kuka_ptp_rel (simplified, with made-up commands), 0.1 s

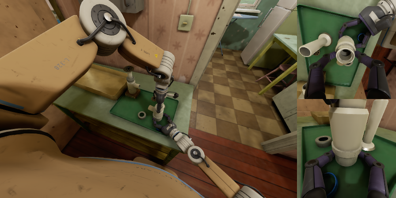R joints 19 5 -60 63 0 5 109, 429 87 25, 58 77 -26, 80 -60 0, 54, tips 0 -36 145, 0 35 146. L joints 110 -7 -138 79 -43 27 -169, 431 92 134, 0 0 -100, -98 -20 0, 44, tips 0 28 146, 0 -33 147. Torso joints 561. Base. Head 21 50. Camera 90 27 626, 60 23 -77, 36 -93 0

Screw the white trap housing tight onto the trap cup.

R: GRIP(39.2)
L: GRIP(55.2)
L: SET_thumb({thumb_x 0.0, thumb_y 5.3, thumb_z 0.0})
L: SET_index({index_x 0.0, index_y -2.3, index_z 0.0})
